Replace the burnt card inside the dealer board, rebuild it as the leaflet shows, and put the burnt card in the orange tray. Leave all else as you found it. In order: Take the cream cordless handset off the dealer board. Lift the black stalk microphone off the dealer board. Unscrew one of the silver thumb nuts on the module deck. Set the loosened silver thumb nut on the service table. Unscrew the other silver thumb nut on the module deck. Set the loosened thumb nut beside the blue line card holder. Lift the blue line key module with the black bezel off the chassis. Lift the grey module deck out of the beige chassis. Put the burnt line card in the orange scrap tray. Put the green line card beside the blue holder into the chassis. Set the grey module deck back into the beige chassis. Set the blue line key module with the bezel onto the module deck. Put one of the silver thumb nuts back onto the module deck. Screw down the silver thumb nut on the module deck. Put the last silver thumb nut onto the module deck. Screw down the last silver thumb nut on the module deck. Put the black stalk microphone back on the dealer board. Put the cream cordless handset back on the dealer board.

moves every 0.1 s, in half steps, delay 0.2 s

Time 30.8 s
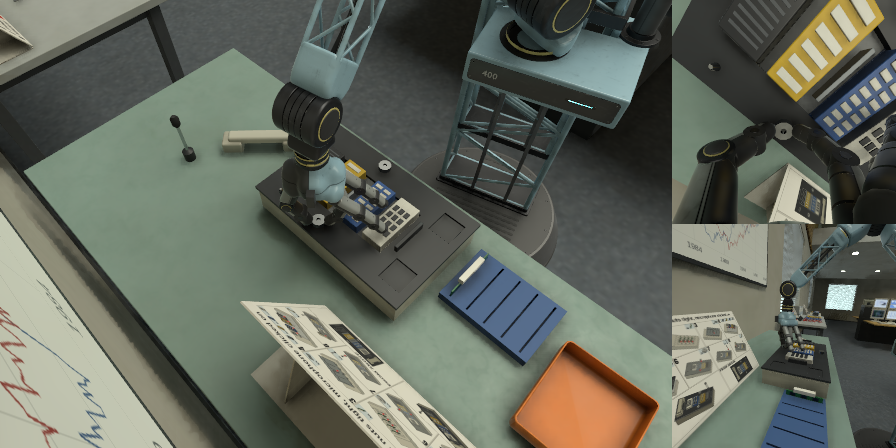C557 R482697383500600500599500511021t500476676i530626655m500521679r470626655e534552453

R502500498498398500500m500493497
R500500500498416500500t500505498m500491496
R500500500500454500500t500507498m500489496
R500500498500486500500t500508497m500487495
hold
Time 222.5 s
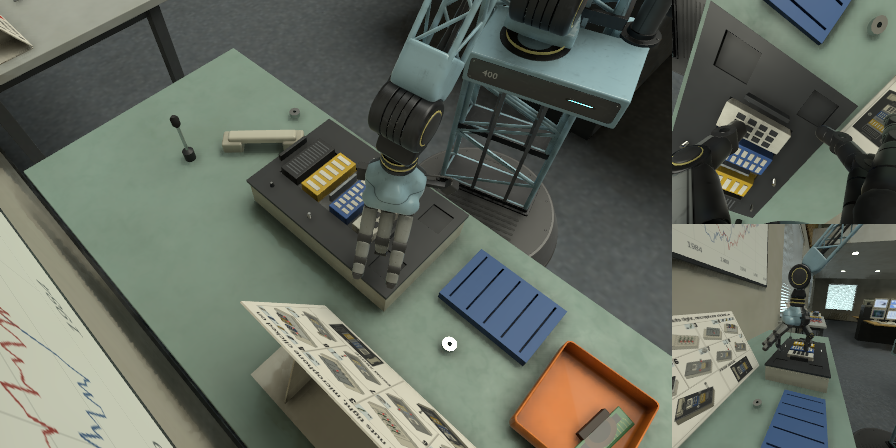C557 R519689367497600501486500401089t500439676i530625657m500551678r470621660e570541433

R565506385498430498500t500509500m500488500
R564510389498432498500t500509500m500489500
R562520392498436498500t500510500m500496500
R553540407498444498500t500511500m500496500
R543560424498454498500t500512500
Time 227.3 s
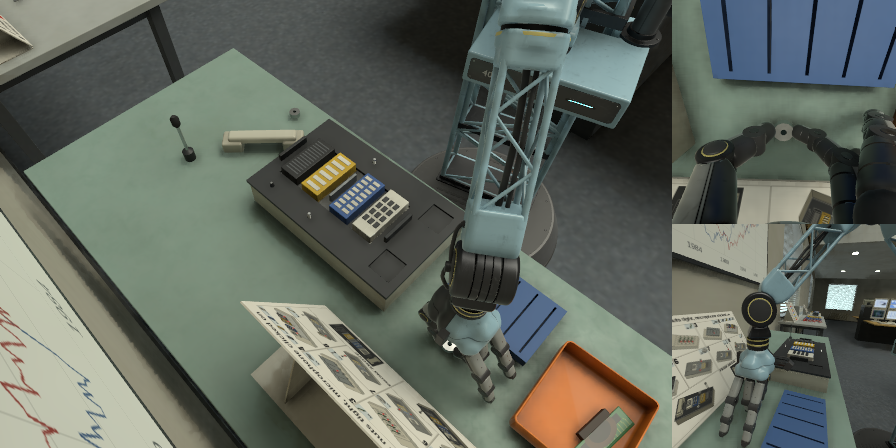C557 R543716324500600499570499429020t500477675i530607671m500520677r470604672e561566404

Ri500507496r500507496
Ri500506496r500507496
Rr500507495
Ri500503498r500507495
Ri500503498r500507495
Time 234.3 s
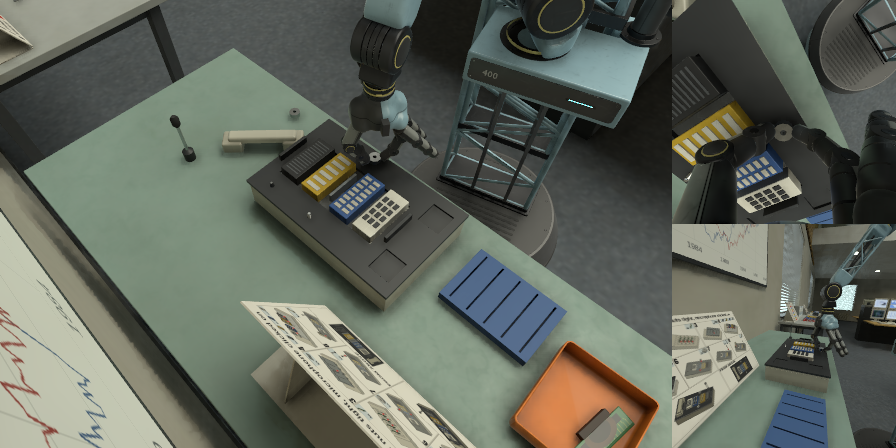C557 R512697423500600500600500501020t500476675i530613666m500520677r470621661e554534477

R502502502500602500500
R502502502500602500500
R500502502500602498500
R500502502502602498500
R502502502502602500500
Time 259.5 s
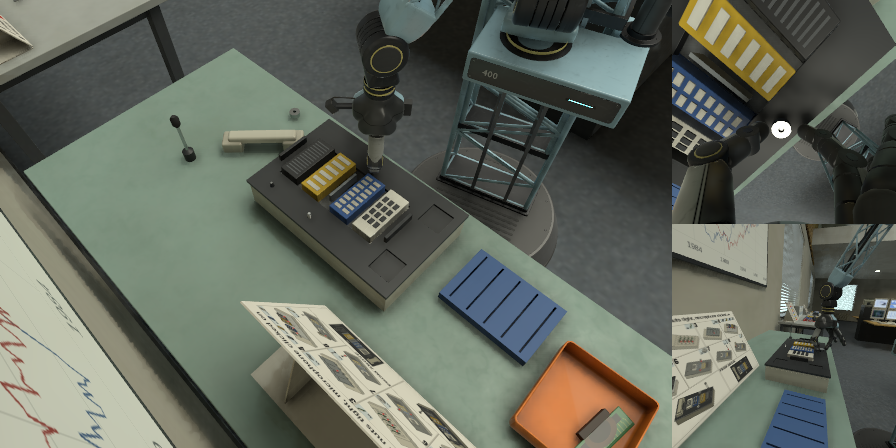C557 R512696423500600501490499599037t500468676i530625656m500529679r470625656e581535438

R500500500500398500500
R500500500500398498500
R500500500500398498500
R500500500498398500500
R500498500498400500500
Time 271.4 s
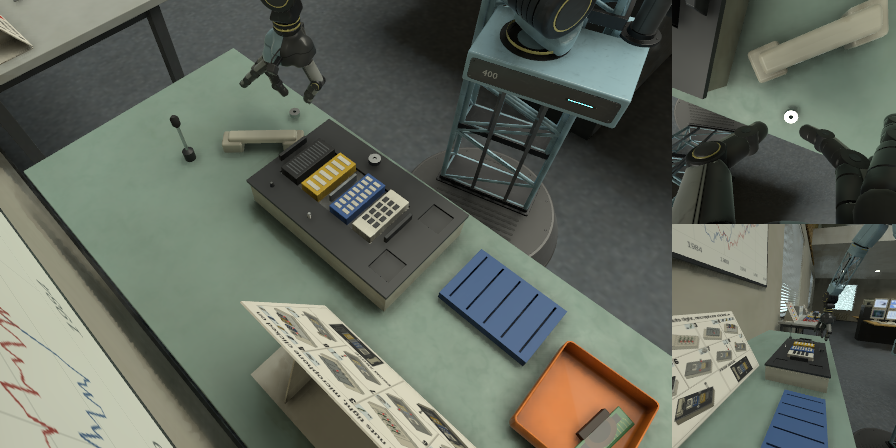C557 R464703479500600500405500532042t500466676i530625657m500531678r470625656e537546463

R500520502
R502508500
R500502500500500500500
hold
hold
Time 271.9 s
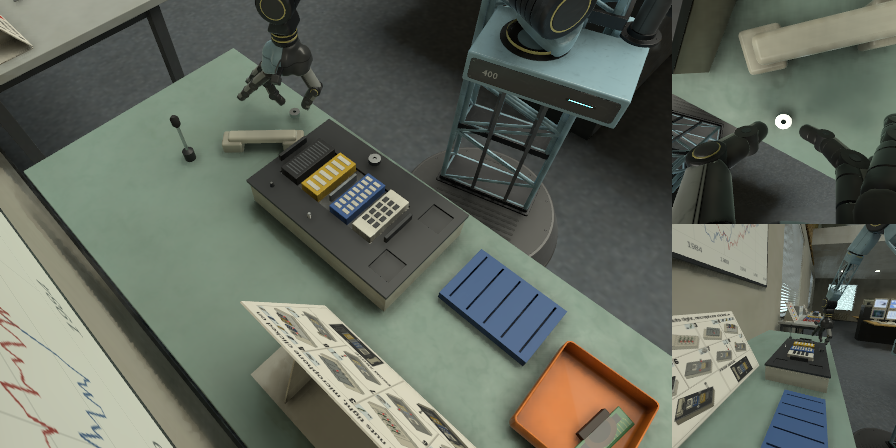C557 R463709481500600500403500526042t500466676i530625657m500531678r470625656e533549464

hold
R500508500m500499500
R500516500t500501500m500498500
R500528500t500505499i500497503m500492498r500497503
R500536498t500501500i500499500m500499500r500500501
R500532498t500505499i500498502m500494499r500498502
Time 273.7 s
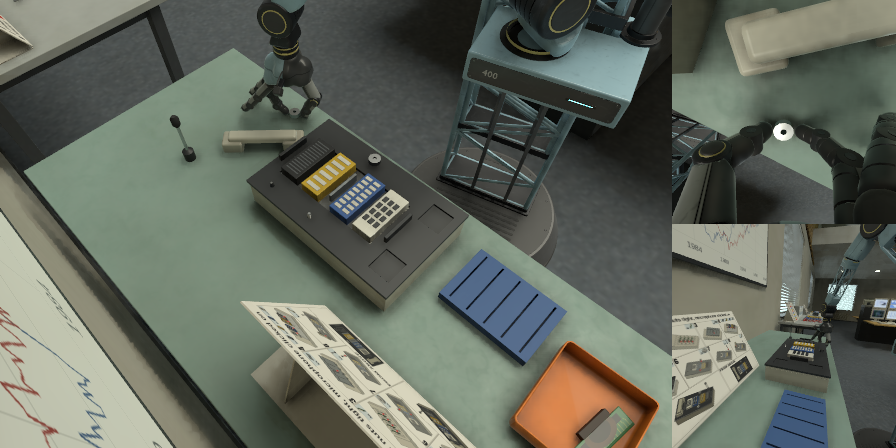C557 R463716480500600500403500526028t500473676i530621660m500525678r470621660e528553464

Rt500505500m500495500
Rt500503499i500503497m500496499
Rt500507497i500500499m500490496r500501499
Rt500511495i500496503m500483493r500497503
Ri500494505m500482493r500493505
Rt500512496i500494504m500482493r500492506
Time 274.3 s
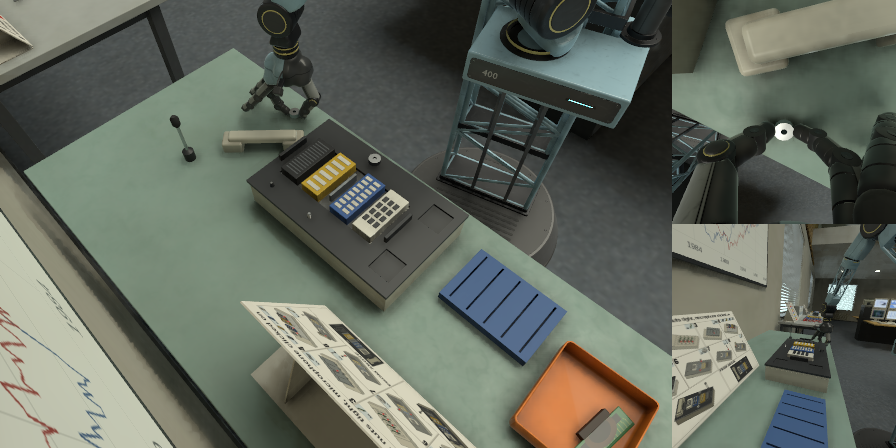C557 R463716480500600500403500526021t500477676i530619662m500521678r470620661e528553464

Ri500496503r500492506
Ri500496502r500492505
Ri500494504
Ri500496503r500497502
Ri500494503r500494503
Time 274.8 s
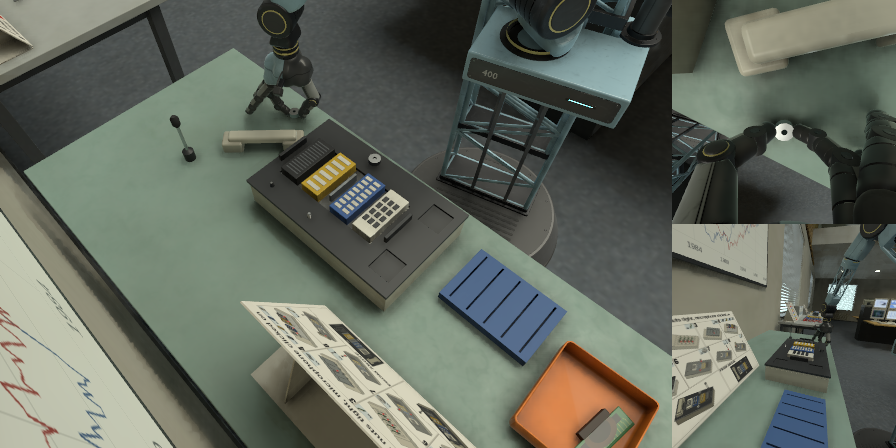C557 R463716480500600500403500526020t500478675i530609669m500521678r470608670e528553464

Ri500503498r500505497
Ri500505497r500507495
Ri500507495r500507495
Ri500506496r500507495
Rr500507495
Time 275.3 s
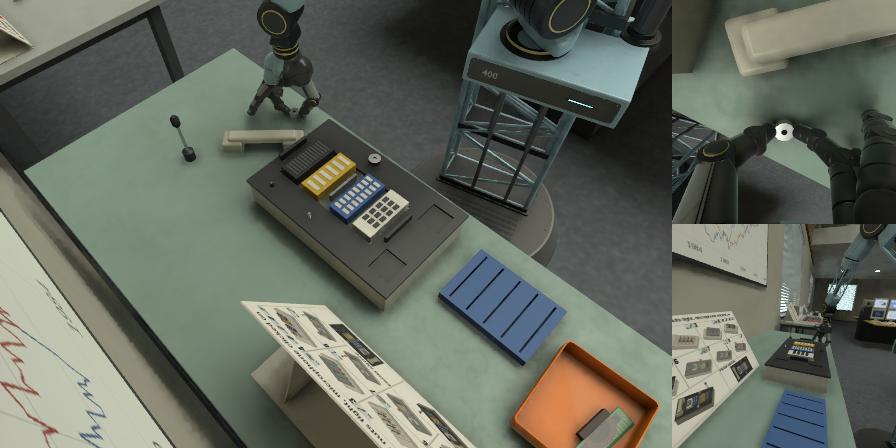C557 R463716480500600500403500526020t500478675i530610669m500521678r470610668e528553464

Ri500506495r500507495
Ri500503498r500507495
Ri500503498r500506495
hold
hold
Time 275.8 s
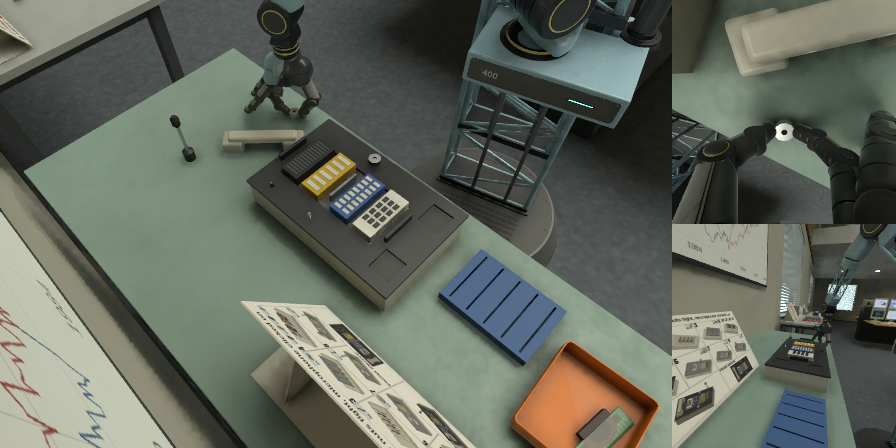C557 R463716480500600500403500526020t500478675i530614666m500521678r470618662e528553464

R500490500
R500476500
R500450500
R502428498500496500500
R502412486500482500500
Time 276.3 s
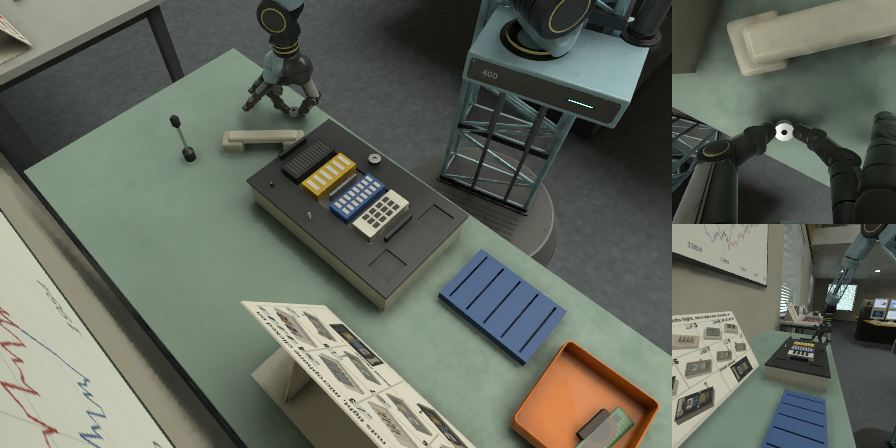C557 R463713480500600500403500526020t500478675i530618663m500521678r470623659e531550464

R505408470500462500500
R506422448500434500500
R509442429500408498500
R512466415500392498500
R512482411500386498500
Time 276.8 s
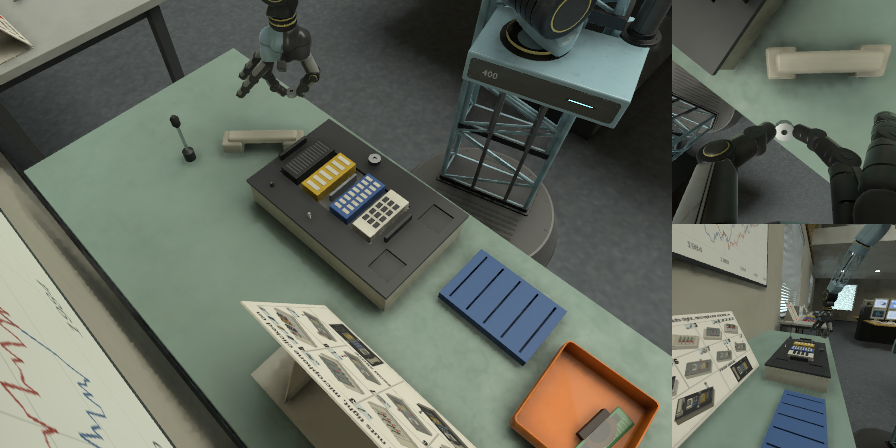C557 R464693473499600500400499492020t500478675i530618663m500521678r470623659e545540467

R514492411500384500500
R513494409500384500500
R513494409498382500500
R513496409498382500500
R514496411498384500500
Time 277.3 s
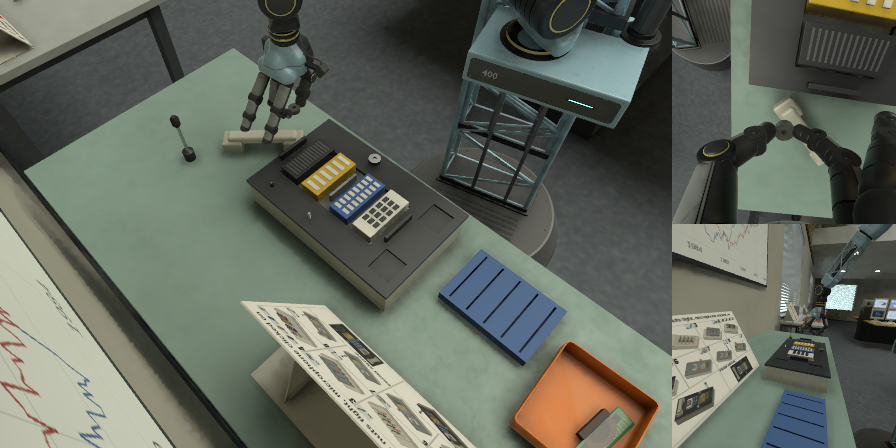C557 R468689451500600500454500411020t500478675i530618663m500521678r470623659e547539468

R515494409500384500500
R513494409500384500500
R512496411498384500500
R514496411498384500500
R514494411498384500500
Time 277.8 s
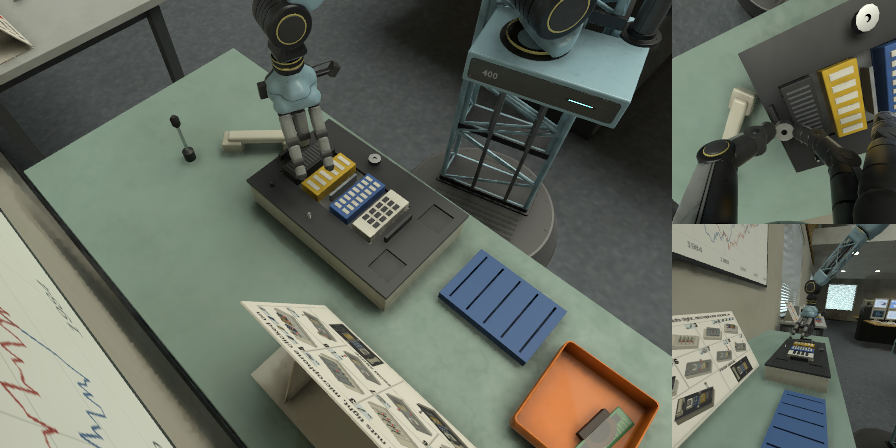C557 R471688428500600501553501415020t500478675i530618663m500521678r470623659e544541468

R515494409498384500500
R513494409498384500500e471520491
R512496411498384500500
R514494411498388502500
R512496423498402502500
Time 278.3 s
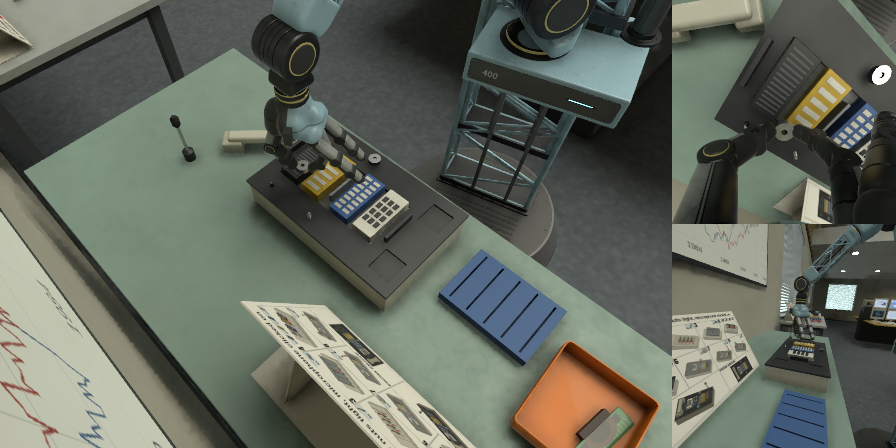C557 R474687405501600501600499502020t500478675i530618663m500521678r470623659e537545467

R510496439498420502500
R507498457498444500500e471520505
R504498474500466500500e471520514
R500498488500484500500e480512513
hold
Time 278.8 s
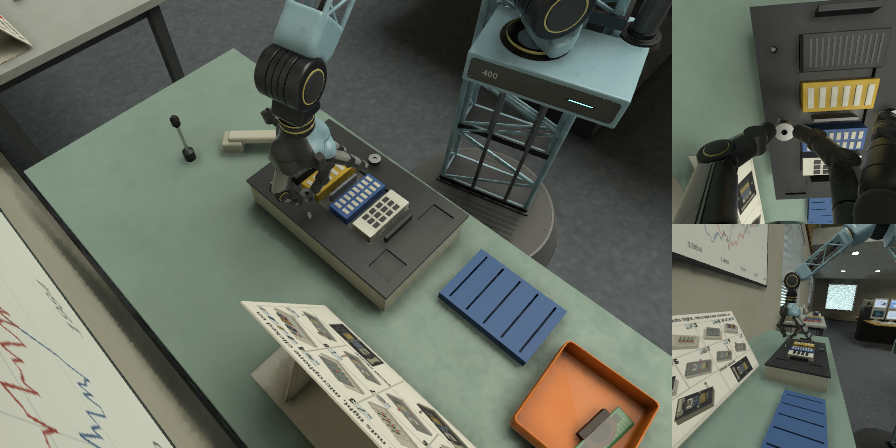C557 R477686389500600500574500568020t500478675i530618663m500521678r470623659e529551467

R500500500498500500500
hold
hold
R502498498
hold
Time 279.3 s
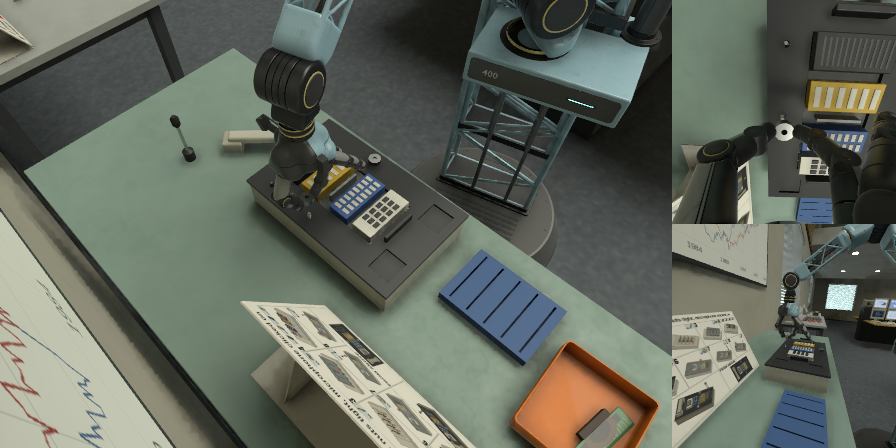C557 R476686388500600500571500571020t500478675i530618663m500521678r470623659e528551468

hold
hold
R500506498
R501514496
R501526494
R501534494
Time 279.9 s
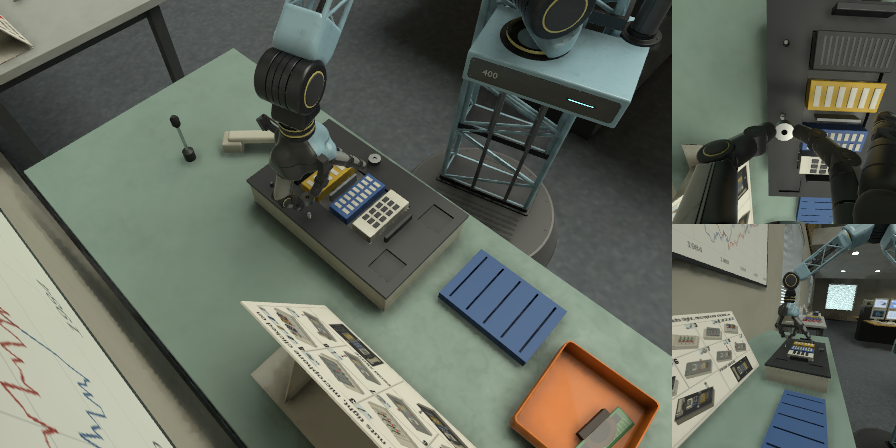C557 R477687388500600500571500571020t500478675i530618663m500521678r470623659e528552468

R501532496
R500522500
R502508500
R502502500
hold
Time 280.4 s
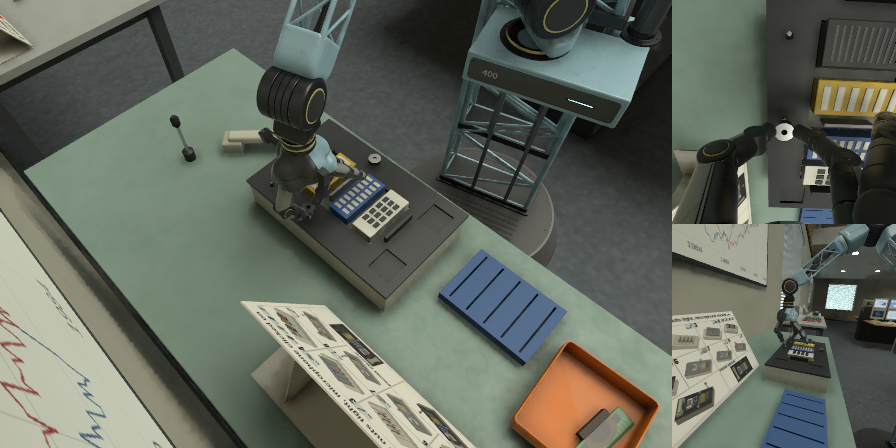C557 R477693387500600500571500571020t500478675i530618663m500521678r470623659e525555466

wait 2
R500502500
R500504500502498500500
R500508500
R500508498
R500510500
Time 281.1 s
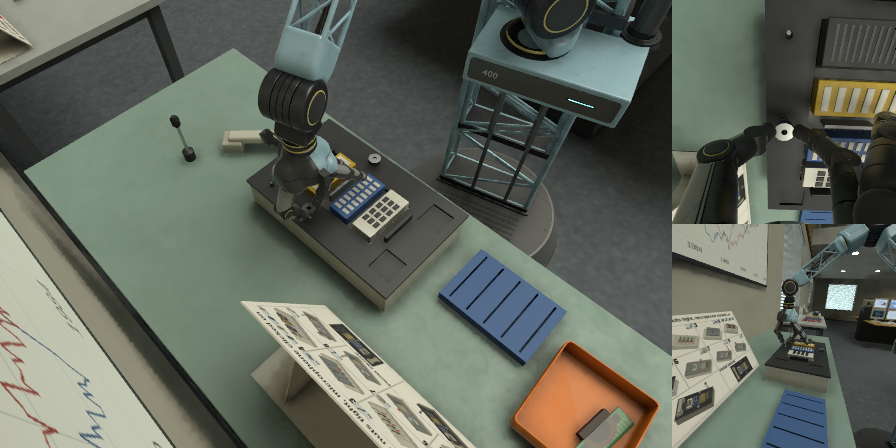C557 R477694387500600501570499571020t500478675i530618663m500521678r470623659e525555465

R500510500
R500508500
R500506500
R500504500
R500498500
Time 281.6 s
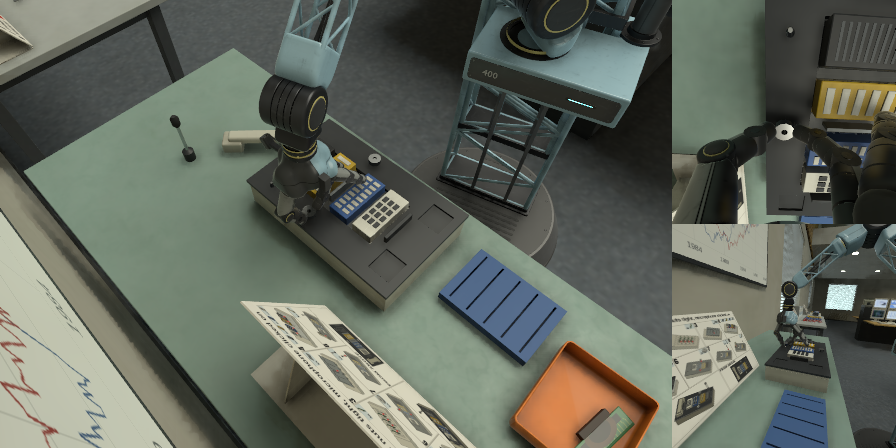C557 R477696387500600501570499571020t500478675i530618663m500521678r470623659e524556464

hold
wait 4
R502500498500540502500
R502502498500580500500
R502502498500602500500
R500502500500604500500
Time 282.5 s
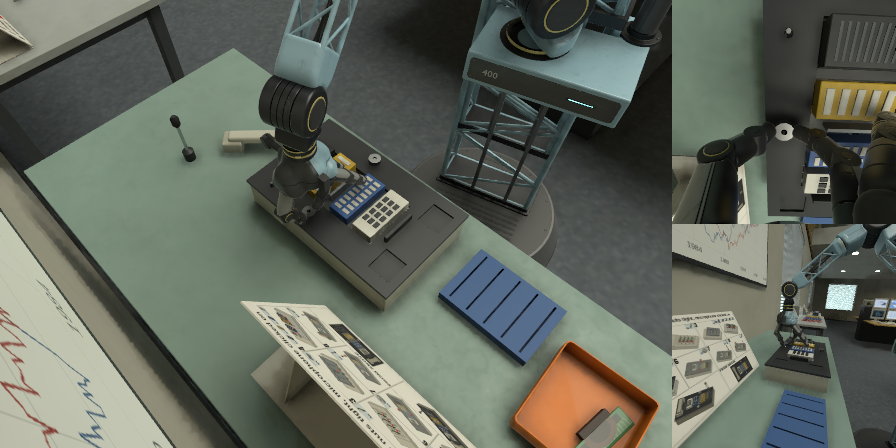C557 R477697387500600501581500558020t500477676i530618663m500521678r470623659e526555462

R500502500500604500500
R502502500500604500500
R502502500500606500500
R502502500500606500500
R502502500500606498500
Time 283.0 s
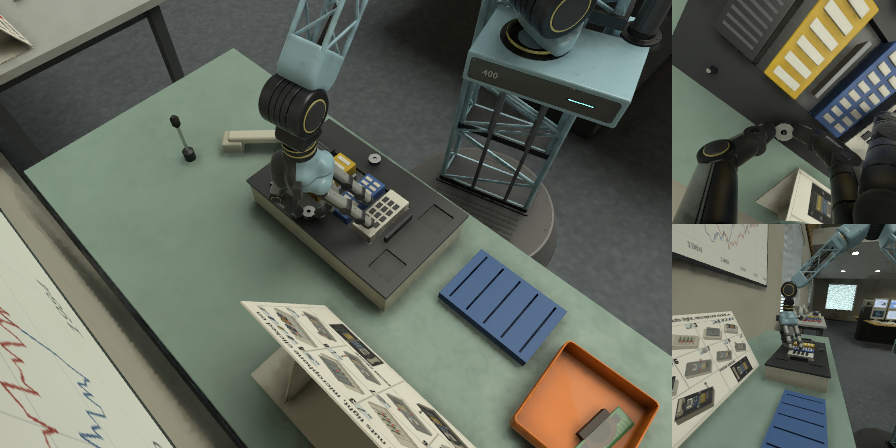C557 R477697387500600500596500471020t500477676i530618663m500521678r470623659e533552453

R502502500502606498500
R502502500502608498500
R502502500502608500500
R502502500500606500500
R502502500500606500500
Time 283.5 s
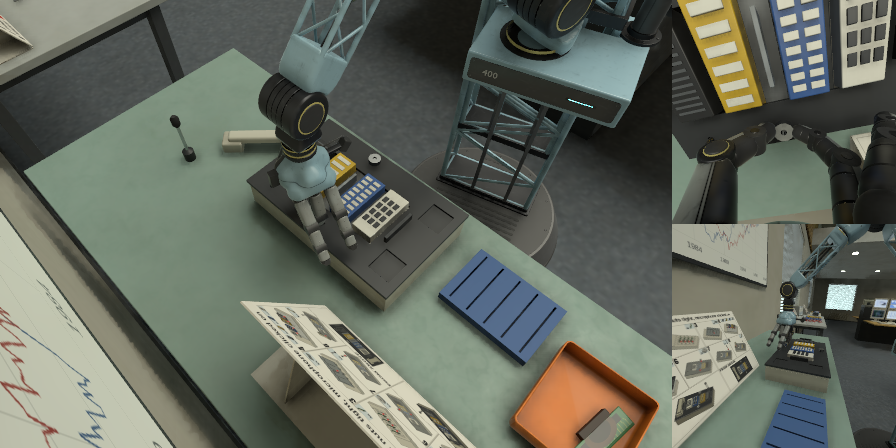C557 R477697387501600500532500405020t500477676i530618663m500521677r470623659e540550444

R502502500500606500500
R502502500502606500500
R502502500502604500500
R502504500500604500500
R502502500500602500500
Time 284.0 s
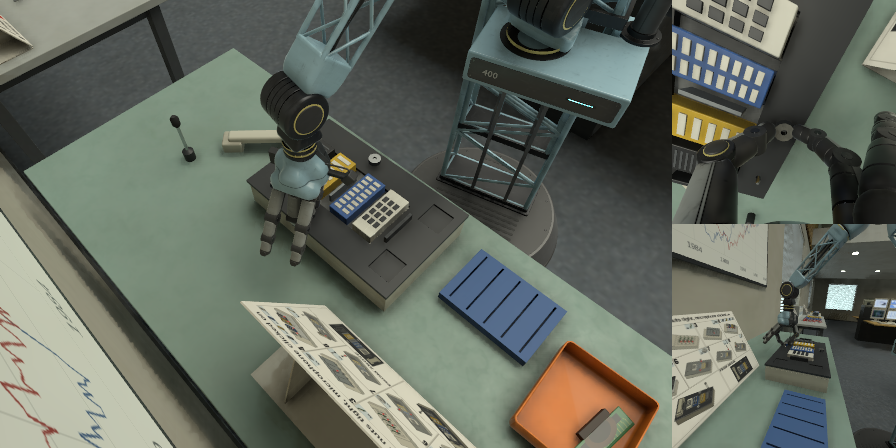C557 R477697387500600500443500418020t500477676i530618663m500521677r470623659e548550435

R502502500500602500500
R502504498500602498500
R502504498500602498500
R502504498500602500500
R502504498502602500500
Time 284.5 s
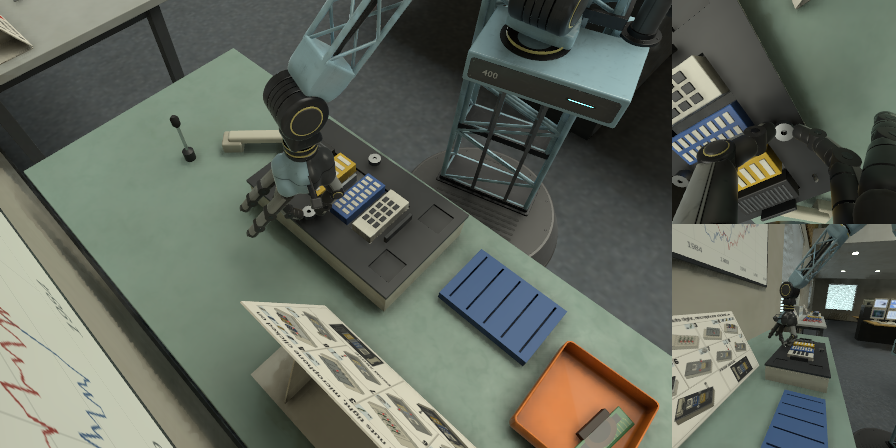C557 R477697387500600499400500495020t500477676i530618663m500521677r470623659e554552426

R502502500502602500500
R502504498500602500500
R502504500500602500500
R500504500500602498500
R500504498500602498500
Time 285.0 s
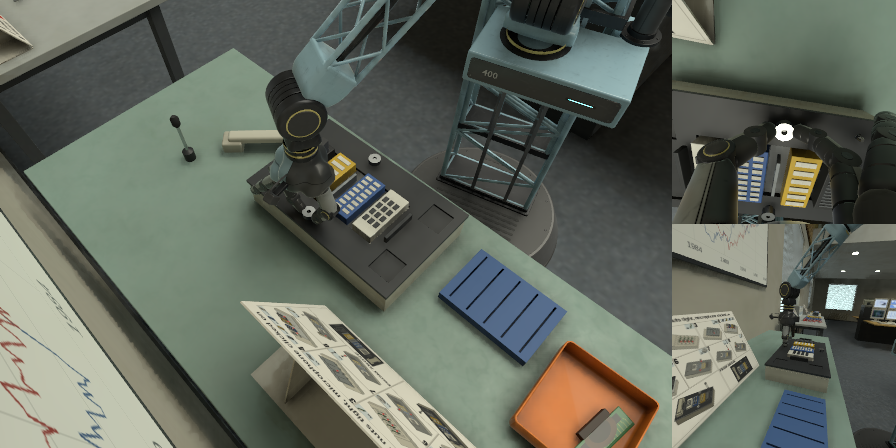C557 R477697387499600499434500575020t500478676i530618663m500521678r470623659e562555416

R500504500500602500500
R500504500502602500500
R500504500502602500500
R500504500500600500500e530534452
R500504500500600500500
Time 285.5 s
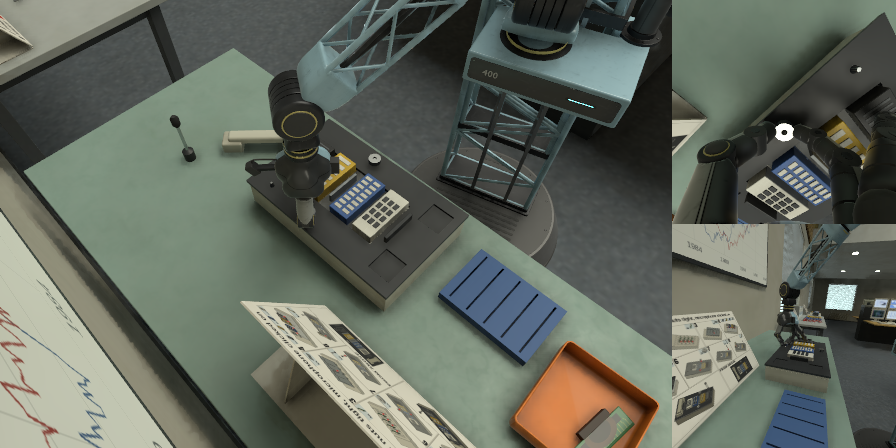C557 R477697387499600500510500600020t500478676i530618663m500521678r470623659e567559408

R500504500500598500500
R500504502500598500500
R500504502500598500500
R500504502500594498500
R500504502500564500500
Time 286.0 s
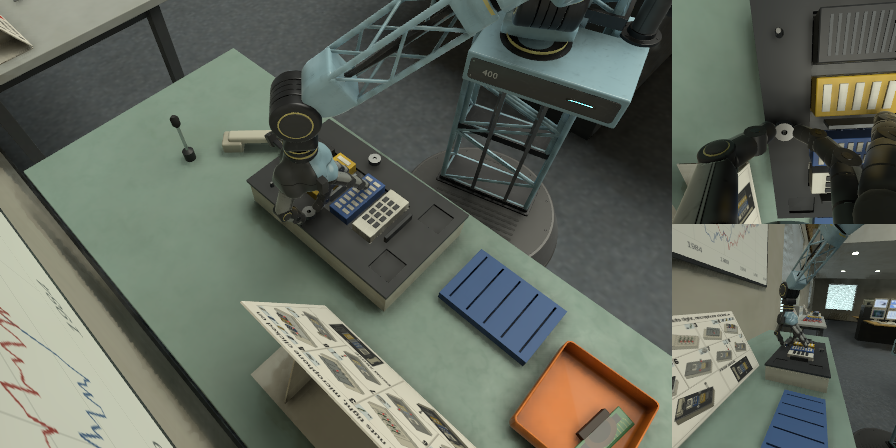C557 R477697387499600500583501556020t500478676i530618663m500521678r470623659e574567397

hold
hold
hold
R502502500502496498500t500506498i500501499m500490497r500502498
R504502501502486498500t500501500i500501500m500499500r500501500
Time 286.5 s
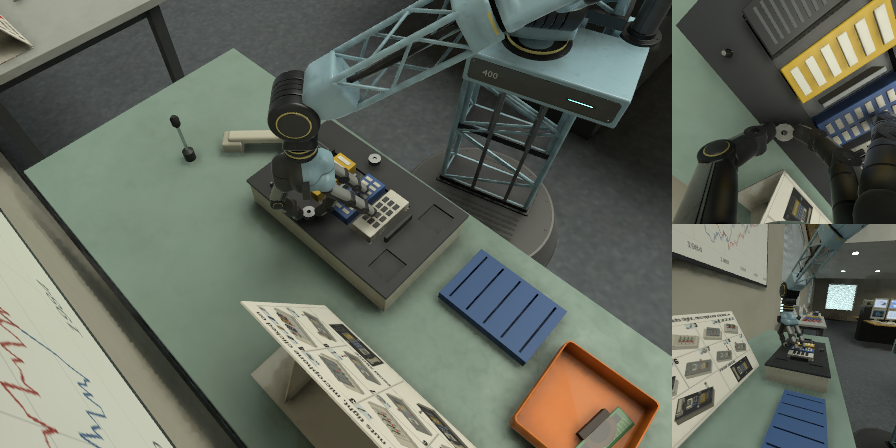C557 R477697387500600500599501513020t500478676i530618663m500521678r470623659e577571392

R504500501500454500500t500499500m500501500
R502496502500422500500i500499501r500499501
R500496502500404500500t500500499i500499501m500501500
R500496500500400498500t500500499m500501500
R502498500500400500500t500497500m500504500
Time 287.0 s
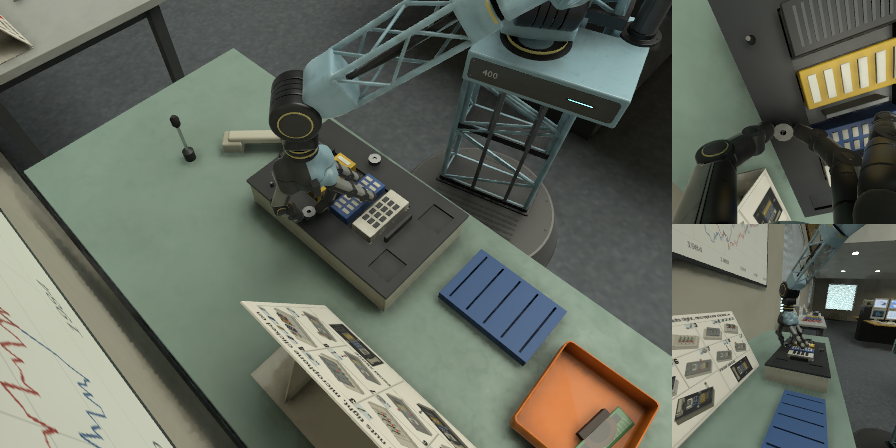C557 R477696387500600501588500548025t500475676i530617663m500523678r470622659e576568395

R500498502500398500500t500495500i500504497m500506500r500503497
R502498500500398500500t500495500i500505495m500505500
R498498500500398500500t500497500i500505495m500502500r500504496e474476538
R500500500500398500500i500505496r500505496
R500500500498398500500i500503497
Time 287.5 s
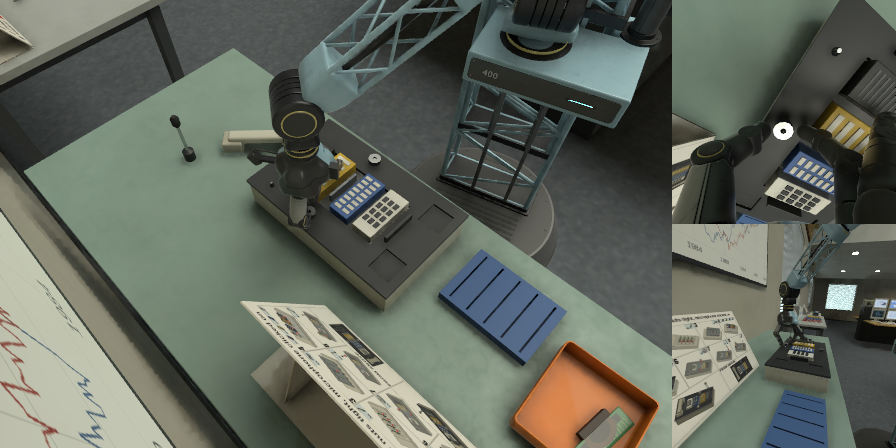C557 R477696387499600501509499600035t500470676i530618662m500528678r470621660e568559408

R500500500498398498500r500503497
R498498500500398500500i500505496
R500500500500398500500i500509492
R502498500500398500500i500509492
R500498500500398500500i500505496
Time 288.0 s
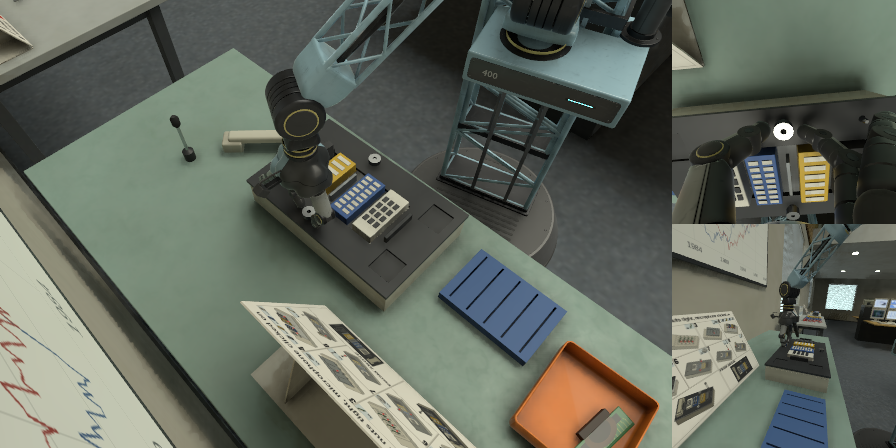C557 R477696387499600500427499568035t500470676i530621661m500528678r470625657e561554418

R500500498500398500500
R500500500500400498500
R500500502500400498500
R500500500498398500500
R500500498498398500500
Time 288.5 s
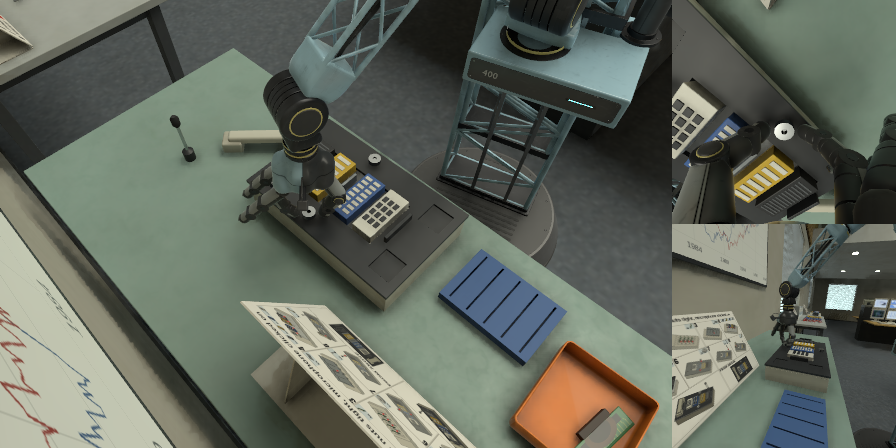C557 R477696387500600500401500485035t500470676i530625657m500528678r470625657e553551428

R500498500500398500500
R500498500500398500500
R500500500500398500500
R500500500500398500500
R500500500500398498500
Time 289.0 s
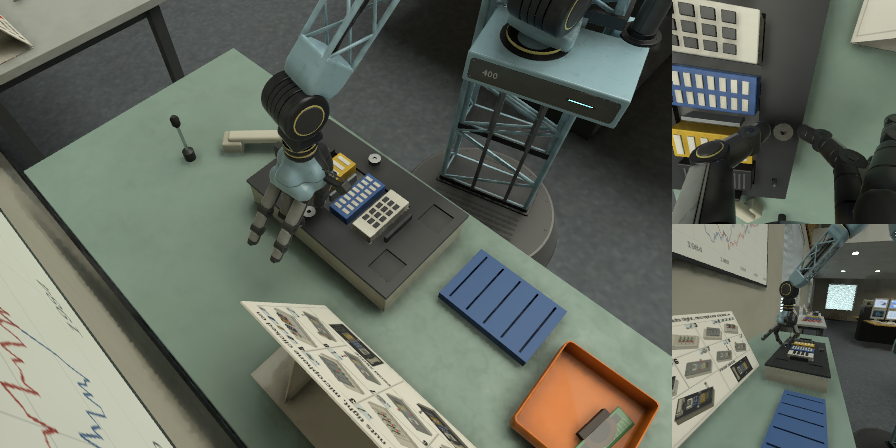C557 R477696387500600500451500413035t500470676i530625657m500528678r470625657e547550437

R502498500500400498500e475500528
R500500500498400500500
R502500500498398500500
R500500500500398500500
R500498500500398500500
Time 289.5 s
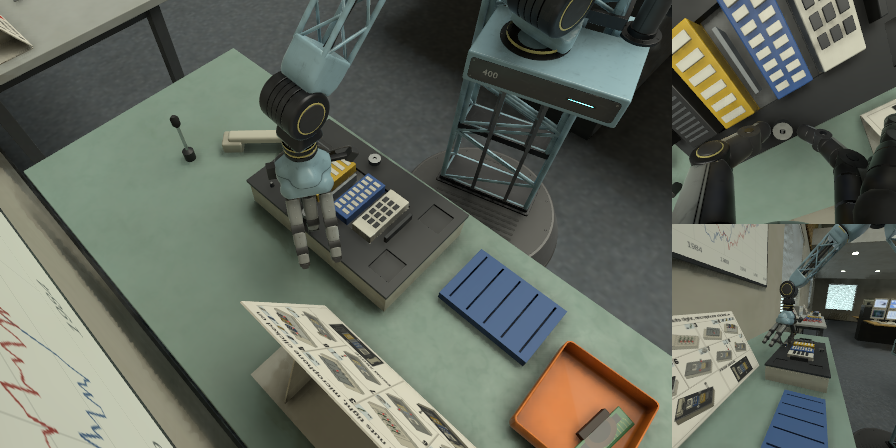C557 R477696387500600500538500408035t500470676i530625657m500528678r470625657e540550445

R500500500500398500500
R500500502498398500500
R500500500498398500500
R500500500500400500500
R500500500500400500500
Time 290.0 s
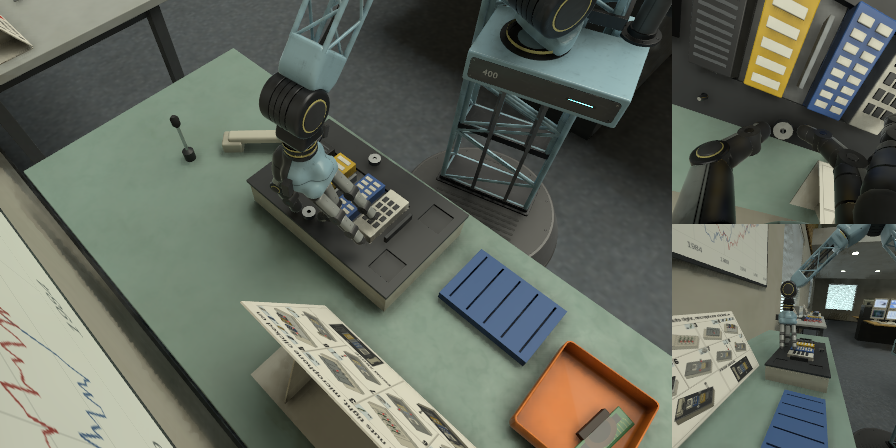C557 R477696387500600500596500473035t500470676i530625657m500528678r470625657e533552454

R500500502500398500500
R500502502498398500500
R500504500498398500500
R500504500500416500500
R500502500500454500500
